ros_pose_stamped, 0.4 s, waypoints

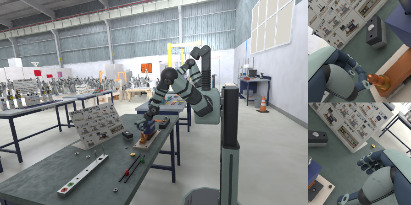R 478 -64 224, 0 24 -97, 100 0 0, 66, tips 13 0 104, 18 78 105, 4 79 106, -10 79 102. L 480 215 109, 5 0 -100, -100 1 -5, 0, tips 14 -34 91, 16 -43 92, 5 -37 62, -8 -34 55. Base. Camera 46 1199 518, 31 -93 -19, -95 -31 -6
right_pose: {position: {x: 0.4775, y: -0.0640, z: 0.2238}, orientation: {x: -0.703, y: -0.701, z: -0.086, w: 0.085}}
right_gripper: {position: 0.0660}
right_thumb: {thumb_x: 0.0127, thumb_y: 0.0000, thumb_z: 0.1044}
right_index: {index_x: 0.0177, index_y: 0.0783, index_z: 0.1053}
right_middle: {middle_x: 0.0036, middle_y: 0.0787, middle_z: 0.1056}
right_ring: {ring_x: -0.0104, ring_y: 0.0786, ring_z: 0.1021}
left_pose: {position: {x: 0.4799, y: 0.2151, z: 0.1091}, orientation: {x: -0.702, y: 0.711, z: -0.018, w: 0.019}}
left_gripper: {position: 0.0000}
left_thumb: {thumb_x: 0.0143, thumb_y: -0.0341, thumb_z: 0.0914}
left_index: {index_x: 0.0158, index_y: -0.0434, index_z: 0.0919}
left_middle: {middle_x: 0.0053, middle_y: -0.0367, middle_z: 0.0621}
left_ring: {ring_x: -0.0083, ring_y: -0.0339, ring_z: 0.0552}
base: {forward: 0.0000, left: 0.0000, turn_left: 0.000}

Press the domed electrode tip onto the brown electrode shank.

right_pose: {position: {x: 0.4775, y: -0.0639, z: 0.2238}, orientation: {x: -0.703, y: -0.701, z: -0.086, w: 0.085}}
right_gripper: {position: 0.0656}
right_thumb: {thumb_x: 0.0128, thumb_y: 0.0003, thumb_z: 0.1044}
right_index: {index_x: 0.0177, index_y: 0.0788, index_z: 0.1054}
right_middle: {middle_x: 0.0036, middle_y: 0.0793, middle_z: 0.1058}
right_ring: {ring_x: -0.0104, ring_y: 0.0784, ring_z: 0.1021}
left_pose: {position: {x: 0.4799, y: 0.2151, z: 0.1071}, orientation: {x: -0.702, y: 0.711, z: -0.018, w: 0.019}}
left_thumb: {thumb_x: 0.0154, thumb_y: -0.0357, thumb_z: 0.0892}
left_index: {index_x: 0.0169, index_y: -0.0393, index_z: 0.0898}
left_middle: {middle_x: 0.0054, middle_y: -0.0368, middle_z: 0.0573}
left_ring: {ring_x: -0.0083, ring_y: -0.0339, ring_z: 0.0518}
base: {forward: -0.0005, left: -0.0005, turn_left: -0.001}
